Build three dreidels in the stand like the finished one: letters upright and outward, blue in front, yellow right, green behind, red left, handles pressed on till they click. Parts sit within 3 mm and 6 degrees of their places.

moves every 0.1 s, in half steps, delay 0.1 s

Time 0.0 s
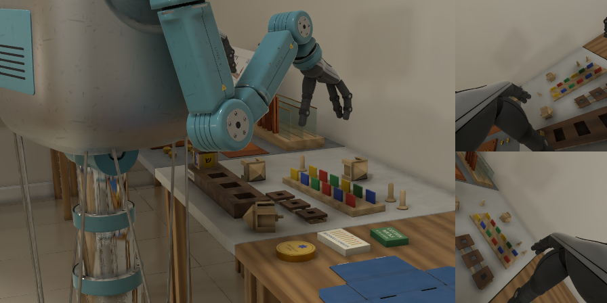C513 R550572646500600500579500562096t515488623i521606624m504606625e496562580 L491554705500600500421500438096t515512623i521394624m504394625e419523738

hold
B500501498
B499503491
B499507482
B498510473
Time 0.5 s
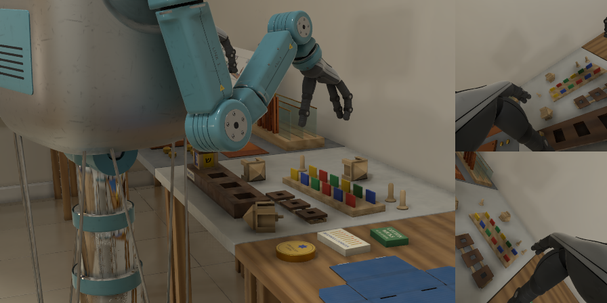C513 R550572644500600500580500560096t515488623i521606624m504606625e496562580 L492554704500600500420500440096t515512623i521394624m504394625e420523739

B497513465
B497516457
B497519450
B497522443
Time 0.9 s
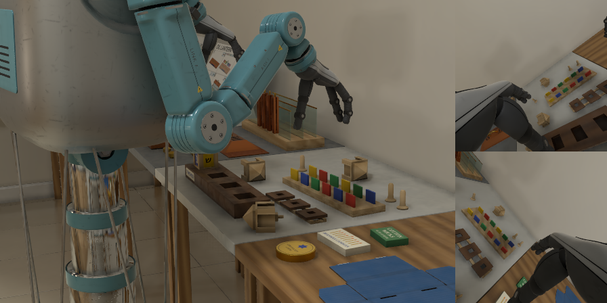C513 R547572635500600500586500551096t515488623i521606624m504606625e487562577 L497553701500600500414500449096t515512623i521394624m504394625e428523743

B496524437
B496525432
B496527428
B496529424
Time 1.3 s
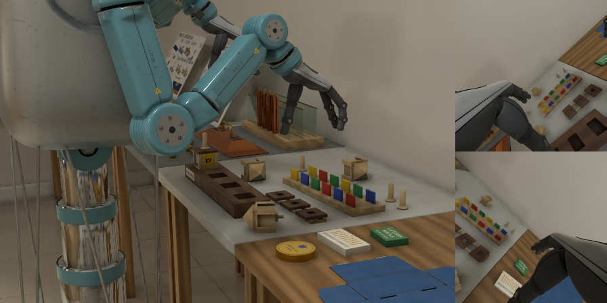C513 R540572620500600500594500533096t515488623i521606624m504606625e471562576 L504554695500600500406500467096t515512623i521394624m504394625e444523750

B496530421
B496530419
B496530419
B496530420
